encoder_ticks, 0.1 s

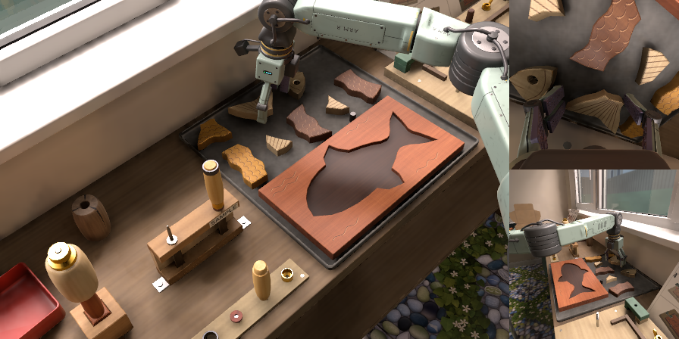R joints 19 97 -89 73 -84 86 2, 835 207 46, 8 10 -99, -79 62 0, 95. Torso joints 548. Base. Camera -25 446 876, 63 -14 -76, -29 -95 -7
2270,3149,1034,2880,1090,3021,2071,95,548,0,0,2048

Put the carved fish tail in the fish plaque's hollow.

2367,3170,1044,3027,1104,3027,2231,90,548,0,0,2048
